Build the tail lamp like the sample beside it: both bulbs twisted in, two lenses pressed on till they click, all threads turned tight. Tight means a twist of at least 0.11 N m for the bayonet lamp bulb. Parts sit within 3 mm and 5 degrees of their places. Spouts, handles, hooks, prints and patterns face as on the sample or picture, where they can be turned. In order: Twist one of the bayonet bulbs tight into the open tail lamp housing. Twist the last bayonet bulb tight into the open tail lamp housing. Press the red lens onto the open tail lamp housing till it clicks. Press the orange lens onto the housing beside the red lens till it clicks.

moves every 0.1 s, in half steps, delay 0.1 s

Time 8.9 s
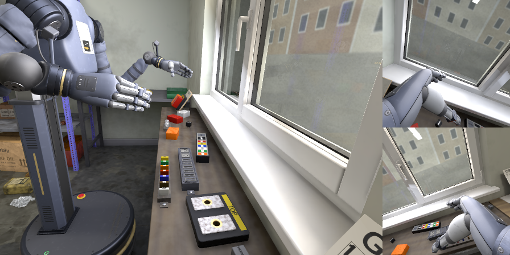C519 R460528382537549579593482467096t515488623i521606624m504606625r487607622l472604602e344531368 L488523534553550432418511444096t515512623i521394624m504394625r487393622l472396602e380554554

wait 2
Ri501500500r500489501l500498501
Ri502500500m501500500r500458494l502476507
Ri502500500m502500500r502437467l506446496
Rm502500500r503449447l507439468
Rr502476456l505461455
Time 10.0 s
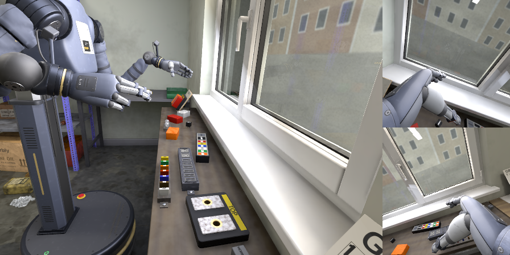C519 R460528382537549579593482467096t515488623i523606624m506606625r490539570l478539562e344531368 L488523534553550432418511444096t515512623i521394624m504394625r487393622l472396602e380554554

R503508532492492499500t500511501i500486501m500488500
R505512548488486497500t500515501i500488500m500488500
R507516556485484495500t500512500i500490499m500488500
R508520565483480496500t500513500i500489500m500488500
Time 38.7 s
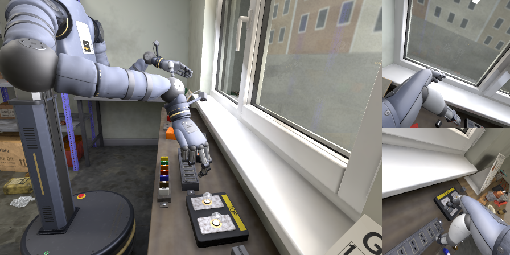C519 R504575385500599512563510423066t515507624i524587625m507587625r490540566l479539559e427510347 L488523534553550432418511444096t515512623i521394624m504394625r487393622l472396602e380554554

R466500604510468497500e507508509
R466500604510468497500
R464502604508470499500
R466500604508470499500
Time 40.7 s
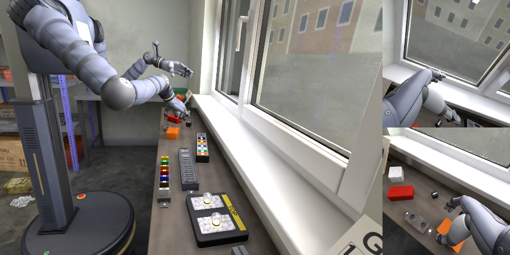C519 R481575501476592532592511537066t515507624i524587625m507587625r490540566l479539559e451528397 L488523534553550432418511444096t515512623i521394624m504394625r487393622l472396602e380554554

R497500609510466497500e520492584
R497500611510466497500e517488589
R495500611512468499500e511484593
R497498609512468499500
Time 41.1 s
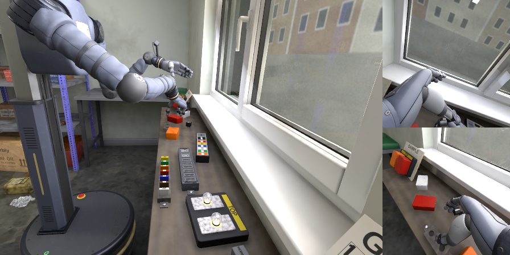C519 R480575525469590532580506559066t515507624i524587625m507587625r490540566l479539559e455526416 L488523534553550432418511444096t515512623i521394624m504394625r487393622l472396602e380554554

R494502605510468497500e504470602
R495510595508470497500e498468601
R500520578508476497500e485480594
R501528548506486497500
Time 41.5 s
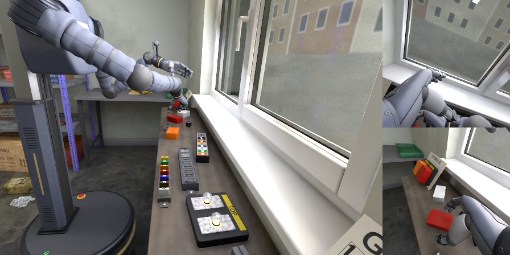C519 R479577545464588530565501576066t515507624i524587625m507587625r490540566l479539559e454520438 L488523534553550432418511444096t515512623i521394624m504394625r487393622l472396602e380554554

R500530518
R500518500
hold
R500502498
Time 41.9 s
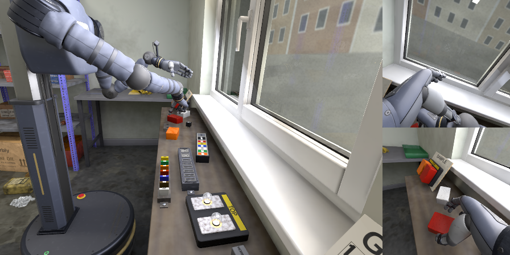C519 R479581547464588530563500577066t515507624i524587625m507587625r490540566l479539559e451521442 L488523534553550432418511444096t515512623i521394624m504394625r487393622l472396602e380554554

R500502500
hold
R500502500
R502510500
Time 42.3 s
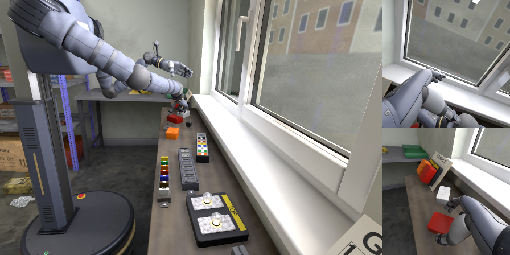C519 R479581548464588530564500577066t515507624i524587625m507587625r490540566l479539559e451521442 L488523534553550432418511444096t515512623i521394624m504394625r487393622l472396602e380554554

R502520500t500505500i500496500m500496500
R502528502i500495500m500495500
R502530502t500505500i500495500m500495500
R502526500t500504500i500495500m500495500
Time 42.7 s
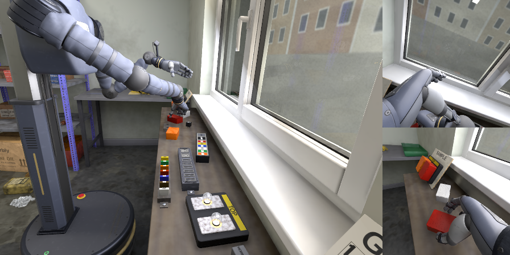C519 R479586548464588530564500577057t515511624i524583625m507582625r490540566l479539559e448523445 L488523534553550432418511444096t515512623i521394624m504394625r487393622l472396602e380554554

R500518500t500504500i500495500m500495500
R502508500t500504500i500495500m500495500
Rt500501500i500499500m500499500
R500502498t501516498i499493499m499493498r500500499l500500499
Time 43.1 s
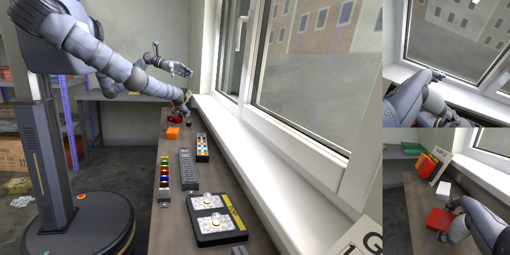C519 R479588548464588530564500577051t515513624i524579625m507579626r490540566l479539559e447524446 L488523534553550432418511444096t515512623i521394624m504394625r487393622l472396602e380554554

Rt502532493i499485498m499485496r500500497l500500497
Rt503542487i498479496m499480494l501500497
Rm499480494r500500497
Rt504542486i498477495m499477493r500500497l501501498
Rl501501498
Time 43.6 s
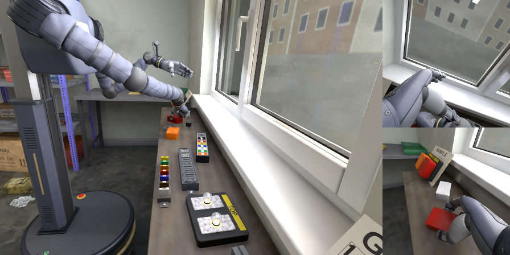C519 R479589548464588530564500577047t515516624i524578625m506578625r490540561l479540556e447524446 L488523534553550432418511444096t515512623i521394624m504394625r487393622l472396602e380554554

R502500500r500500497l500500498
R500484500t503542486r500500497l500500498
R500466498
R500446496500502500500m499478493r500501498l500501498
R501440486500506502500e536476458
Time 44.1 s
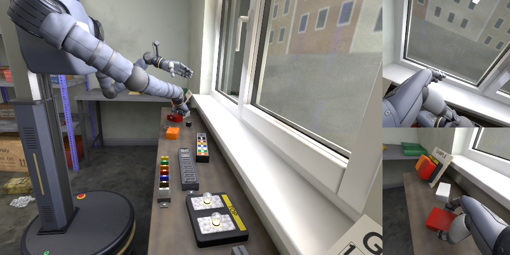C519 R480584547464588530564500577047t515515624i524578625m506578625r490540559l479540553e450522442 L488523534553550432418511444096t515512623i521394624m504394625r487393622l472396602e380554554

R502444460500512502500e541482430
R503458429500520500500t504543485r499501499l500501499e535496402
R501476403500528500500
R501490391500534502500
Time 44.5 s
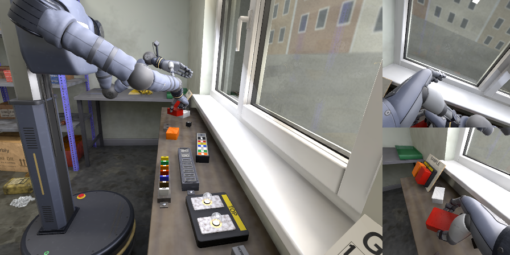C519 R480574537468589534572500569047t515516624i524578625m506578625r490541557l478541552e457521423 L488523534553550432418511444096t515512623i521394624m504394625r487393622l472396602e380554554

R501498387500536502500r500501499
R501498389500536502500
R501498389500534502500
R501500389500534500500e464520403
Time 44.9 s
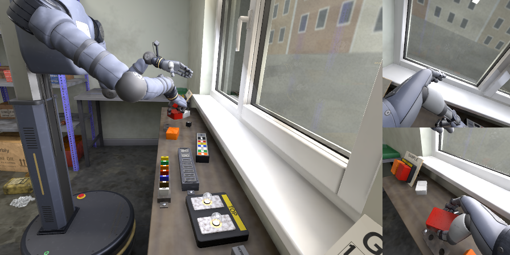C519 R481573513478588541588500547047t515516624i524578625m506578625r490542556l478542551e452528399 L488523534553550432418511444096t515512623i521394624m504394625r487393622l472396602e380554554

R501500389500534500500e461514407
R501500389500534502500e457510412
R501500389500536502500e454506416
R503500389498536500500e452500420
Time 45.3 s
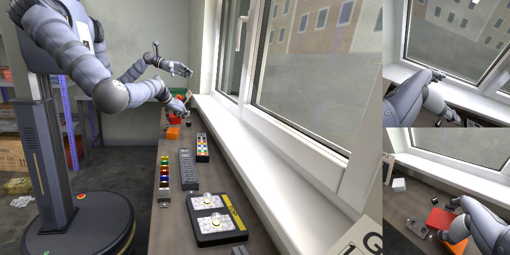C519 R482573489489588546597500523047t515516624i524578625m506578625r490542556l478542551e443530380 L488523534553550432418511444096t515512623i521394624m504394625r487393622l472396602e380554554

R503500389498534500500e450494425
R503500389500534502500e451488426
R507500389500534502500e451484430
R511500390500534500500e454478436
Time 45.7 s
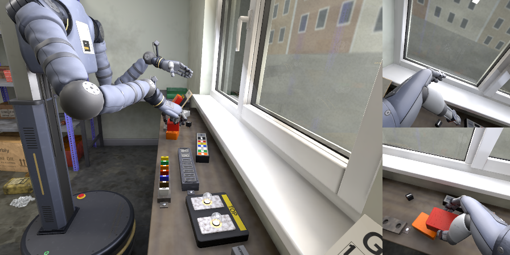C519 R483572465501588547600500497047t515516624i524578625m506578625r490542556l478542551e432528364 L488523534553550432418511444096t515512623i521394624m504394625r487393622l472396602e380554554

R513500390498534500500e456474440
R515500392498534500500e458470446
R518500394500534500500e463466449
R522500393500534500500e465464453
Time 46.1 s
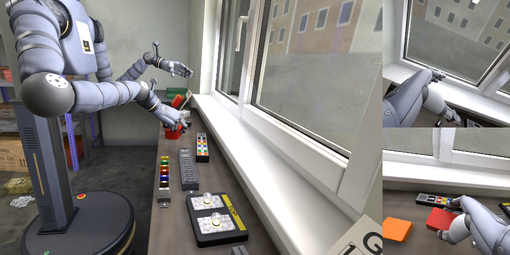C519 R487572441513588545596500472047t515516624i524578625m506578625r490542556l478542551e423521352 L488522534553550432418511444096t515512623i521394624m504394625r487393622l472396602e380554554

R526500393500534500500e470464459
R528500395498532500500e474462464
R530498395498532500500
R532498394500532500500
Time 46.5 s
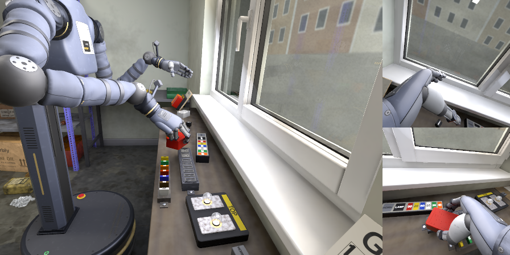C519 R493572418523588540586500450047t515516624i524578625m506578625r490542556l478542551e417513344 L488522534553550432418511444096t515512623i521394624m504394625r487393622l472396602e380554554

R532500396500532500500
R532500396500532500500
R532498396498532500500
R534498396498532500500e497474488
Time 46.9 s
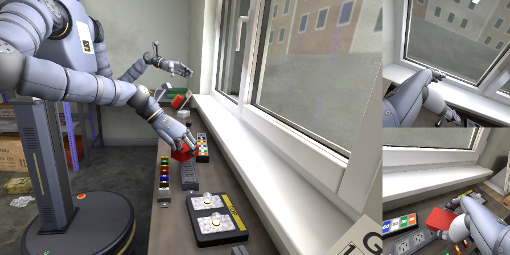C519 R500572396532588534572501431047t515516624i524578625m506578625r490542556l478542551e413507339 L488523534553550432418511444096t515512623i521394624m504394625r487393622l472396602e380554554

R532500396500532500500
R534498396500532500500
R532498396500532500500
R532498396498534498500
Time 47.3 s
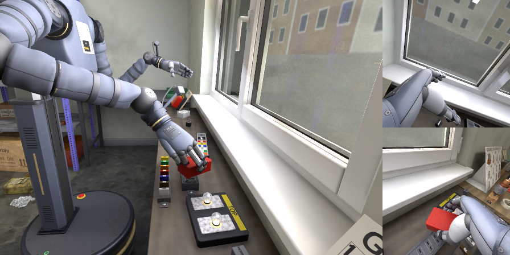C519 R508572373539588526554501416047t515516624i524578625m506578625r490542556l478542551e413503338 L488523534553550432418511444096t515512623i521394624m504394625r487393622l472396602e380554554

R532498396498532500500
R532498400500532500500
R531502407500530500500
R526506419498526500500e519508510
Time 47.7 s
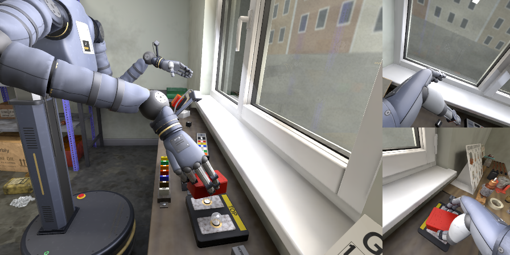C519 R515572350544588515532500405047t515516624i524578625m506578625r490542556l478542551e415505339 L488523534553550432418511444096t515512623i521394624m504394625r487393622l472396602e380554554

R517512446498516500500
R509514473500508498500
R503512492500504500500
hold
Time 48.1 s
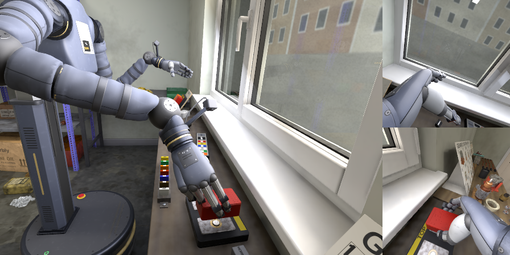C519 R518575340546588511522500402047t515516624i524578625m506578625r490542556l478542551e417506340 L488523534553550432418511444096t515512623i521394624m504394625r487393622l472396602e380554554

hold
R498506500
R498516500500500498500
R500520500
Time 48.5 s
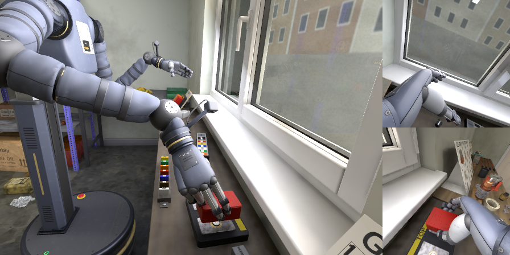C519 R518576340546588510521500402047t515516624i524578625m506578625r490542556l478542551e417507341 L488523534553550432418511444096t515512623i521394624m504394625r487393622l472396602e380554554

R500520500502502500500
R500522500
R500524500500500500500
R500522500
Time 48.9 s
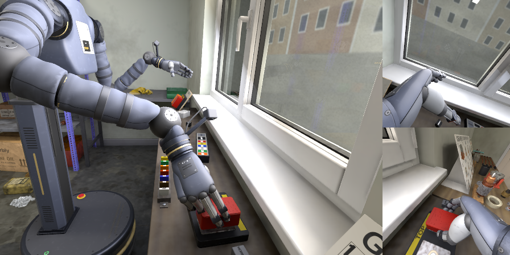C519 R518580340546588510521501402047t515516624i524578625m506578625r490542556l478542551e418510342 L488523534553550432418511444096t515512623i521394624m504394625r487393622l472396602e380554554

R500518500
R500516500
R498516500
R498524500
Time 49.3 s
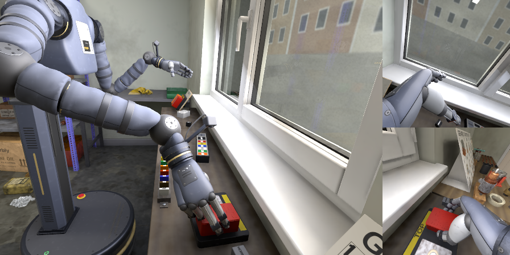C519 R518583340546588510521500402047t515516624i524578625m506578625r490542556l478542551e418511343 L488522534553550432418511444096t515512623i521394624m504394625r487393622l472396602e380554554

R500532500
R500538500
R500544500
R500546500
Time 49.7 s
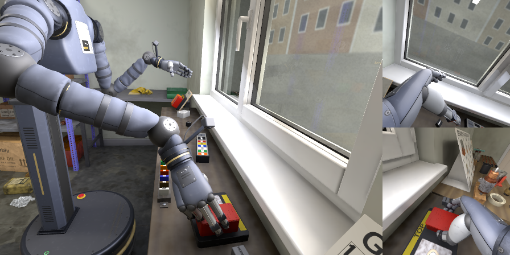C519 R518584340548587510521500402047t516515624i524577625m507577625r490542556l478542551e418512344 L487522534554549432418511444096t515512623i521394624m504394625r487393622l472396602e380554554

hold
hold
R500530500t501523496i499489499m499489498
R500516500t500501500i500500501m500499500
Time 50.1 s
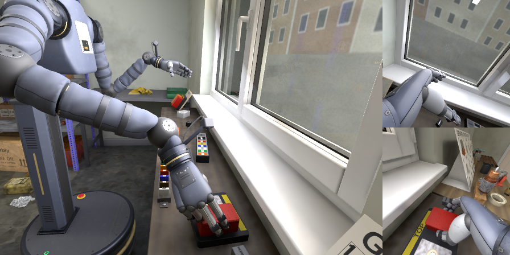C519 R518584340548587510521499402047t517515624i525577625m507577625r490542556l478542551e418512344 L487522534554549432418511444096t515512623i521394624m504394625r487393622l472396602e380554554

R502508502t500499500i500501500m500501500
R502500502t500498500i500503500m500503500
R500494502t500497500i500504500m500503500
R500492502t499492500i500508500m500508500r500499502l500499501
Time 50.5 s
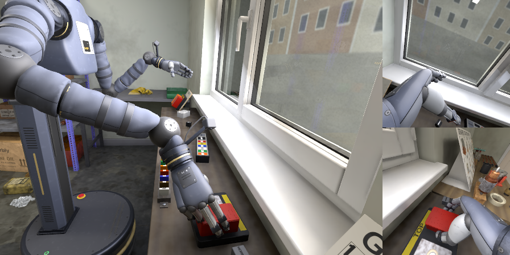C519 R518584340546588510521501402053t517512624i525580626m507580625r490542556l478542551e418512343 L489523534553550432418511444096t515512623i521394624m504394625r487393622l472396602e380554554

R500490502t499492500i499508500m500509501r500497503l500500503
R500486500t499496500i499504500m499505501r500499506l500499504
R500476500m499501500r500499504
R500468500t499497500i500504500m499504500r500500503l501498504
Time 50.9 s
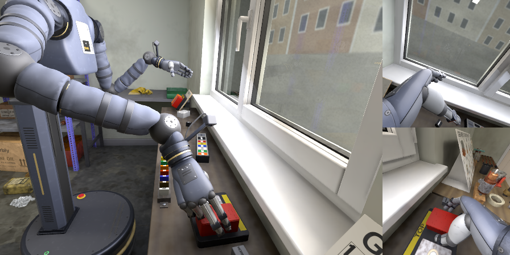C519 R518582340546588510521500402068t516505624i524587626m507588626r490540561l478541555e417510342 L488522534553550432418511444096t515512623i521394624m504394625r487393622l472396602e380554554

R498460504500498500500t499488500i500513500m500513500r500500502e497474486
R495460515498494500500t500486500i500515500m500515500r500500502l501499503e492470485
R491468533492482499500r500500502l500500502
R487482554486472499500t500496499i500504499r500500502
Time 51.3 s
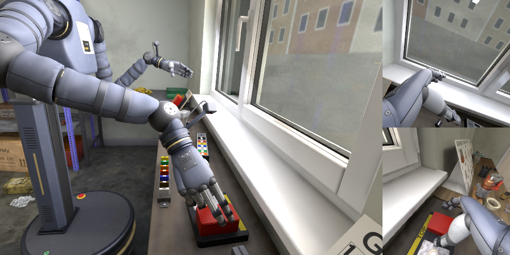C519 R518574342546588511524499403094t515492624i524601625m506601626r490540564l479539558e416505339 L488522534553550432418511444096t515512623i521394624m504394625r487393622l472396602e380554554

R482492564484468500500m500502500r500500502l500500501
R482496564484466500500
R484500564486466497500
R484502566486466497500
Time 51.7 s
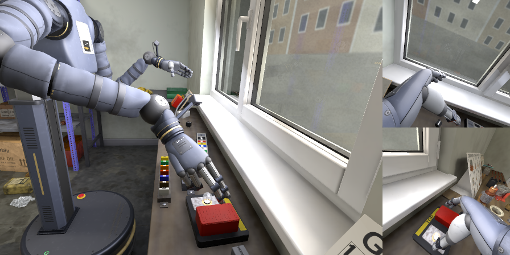C519 R514572355544589511547488412096t515491624i524603625m506604626r490540566l479539559e413504338 L488523534553550432418511444096t515512623i521394624m504394625r487393622l472396602e380554554

R484502566486466499500
R484500566484466500500
R482500564484466500500
R482500564486466499500
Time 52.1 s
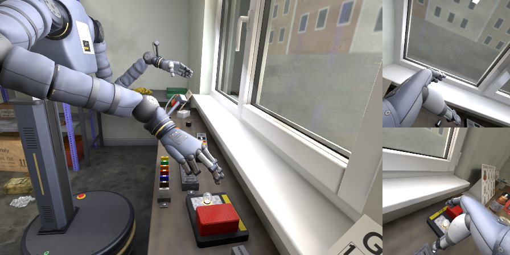C519 R511572369542590511567478429096t515491624i524603625m506604626r490540566l479539559e413505338 L488523534553550432418511444096t515512623i521394624m504394625r487393622l472396602e380554554

R484500564486466497500
R484500566484466498500e506502503
R482502566484466500500
R484500564486468499500
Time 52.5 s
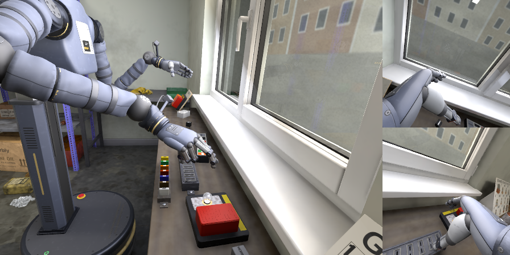C519 R507572383540591511582470451096t515491624i524603625m506604626r490540566l479539559e413505339 L488522534553550432418511444096t515512623i521394624m504394625r487393622l472396602e380554554

R482502566486468499500
R484500564484466500500
R484500566484466500500
R484500566486466497500
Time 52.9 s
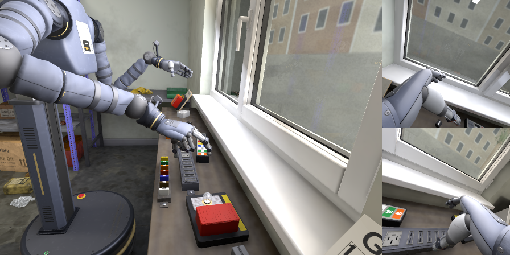C519 R503572397538592509591465476096t515491624i524603625m506604626r490540566l479539559e415508340 L488523534553550432418511444096t515512623i521394624m504394625r487393622l472396602e380554554

R484498566486466497500
R484500564484466500500
R482500564484466500500e519506510
R482500564486468499500e521506512
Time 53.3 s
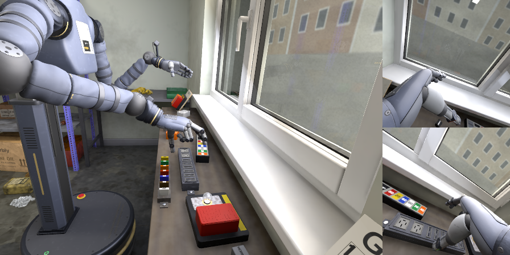C519 R500572411536593508593463504096t515491624i524603625m506604626r490540566l479539559e418510343 L488523534553550432418511444096t515512623i521394624m504394625r487393622l472396602e380554554

R484500564486468499500
R482500566484466500500
R484500566484466498500
R482500564486466499500
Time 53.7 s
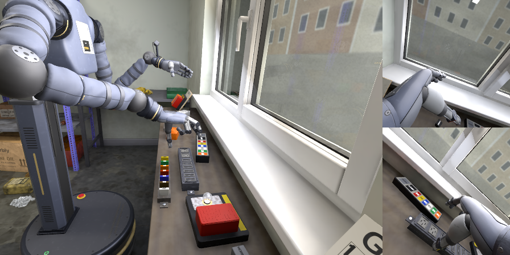C519 R496572425536593506588465531096t515491624i524603625m506604626r490540566l479539559e423513346 L488523534553550432418511444096t515512623i521394624m504394625r487393622l472396602e380554554

R482500564486466499500
R484500564484466500500
R482500566484466500500e541502526
R482500566486466499500e543498528
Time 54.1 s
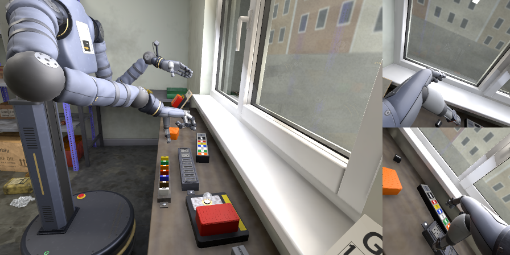C519 R493572439535594503577469556096t515491624i524603625m506604626r490540566l479539559e430514351 L488523534553550432418511444096t515512623i521394624m504394625r487393622l472396602e380554554

R482500566486468499500
R484500564484468500500
R484500564484466500500
R484500564484466500500
